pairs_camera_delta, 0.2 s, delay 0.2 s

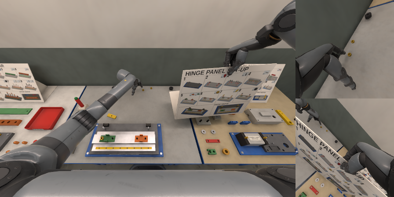R 361 -122 440, 2 81 59, -22 -57 79, 0, tips 17 37 123, 24 52 125, 6 50 122, -13 47 121. L -90 -75 830, -3 66 75, -51 64 -58, 70, tips 17 13 122, 29 -104 124, 6 -43 74, -13 -40 67. Base. Head 0 52. Camera 665, 0 -61 -79

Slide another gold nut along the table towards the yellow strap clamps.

R: position x=+0 y=+0 z=-1 rotation rx=-0.1 ry=+0.0 rz=+0.0 thumb thumb_x=+5 thumb_y=+30 thumb_z=-15 index index_x=-2 index_y=-19 index_z=-9 middle middle_x=+0 middle_y=-4 middle_z=-2 ring ring_x=+0 ring_y=-4 ring_z=-2 | L: position x=+6 y=+6 z=+9 rotation rx=+0.1 ry=+0.0 rz=+0.0 grip=+1 thumb thumb_x=+0 thumb_y=-1 thumb_z=+1 index index_x=+0 index_y=-2 index_z=+0 middle middle_x=+0 middle_y=+0 middle_z=+0 ring ring_x=+0 ring_y=+0 ring_z=+0 | base forward=+0 left=+0 turn_left=+0.0
